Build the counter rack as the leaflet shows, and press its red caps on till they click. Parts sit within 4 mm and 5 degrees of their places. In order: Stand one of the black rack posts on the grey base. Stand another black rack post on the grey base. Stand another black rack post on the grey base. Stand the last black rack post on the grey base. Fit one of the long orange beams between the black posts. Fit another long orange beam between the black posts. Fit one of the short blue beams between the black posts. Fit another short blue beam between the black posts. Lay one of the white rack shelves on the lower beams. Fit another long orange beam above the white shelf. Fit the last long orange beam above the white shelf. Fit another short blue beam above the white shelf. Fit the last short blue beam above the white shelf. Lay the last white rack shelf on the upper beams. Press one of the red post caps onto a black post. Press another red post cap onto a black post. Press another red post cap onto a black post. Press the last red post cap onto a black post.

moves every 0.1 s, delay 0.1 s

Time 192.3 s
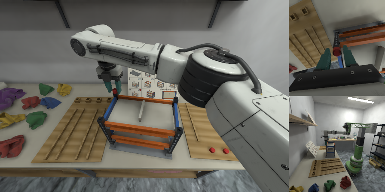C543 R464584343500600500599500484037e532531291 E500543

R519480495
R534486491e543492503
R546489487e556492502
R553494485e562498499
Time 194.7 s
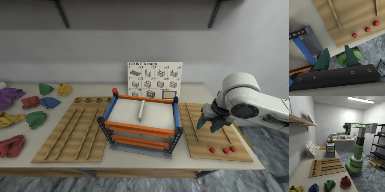C543 R572614304500600500594500467045e631556238 E500543

R532542486500506500500e508518470
R532542486500505500500
R529541487500505500500
R522533490
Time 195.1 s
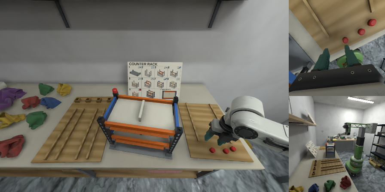C543 R586633298499600500592501460045e633564225 E500543

R514524493500502500500
R507512497
R503504499
hold
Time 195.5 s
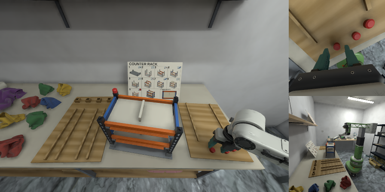C543 R591641295499600500590501457045e633567222 E500543

hold
R498510499500501499500
R497520499501501499500
R498521500501500499500
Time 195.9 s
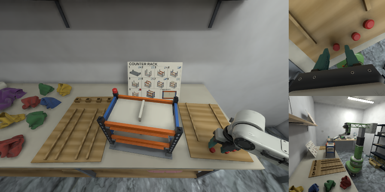C543 R591644295500600500590500456045e632570222 E500543

R500516500
R500509499
hold
hold
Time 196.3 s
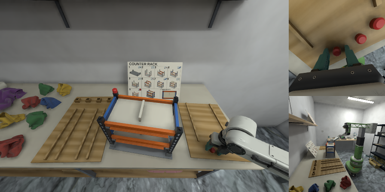C543 R591650295501600500590500457045e631572222 E500543

R500500500500500500460
R500500500500500500460
R499499500500500500460
R499499500500500500460
R500499500500500500466
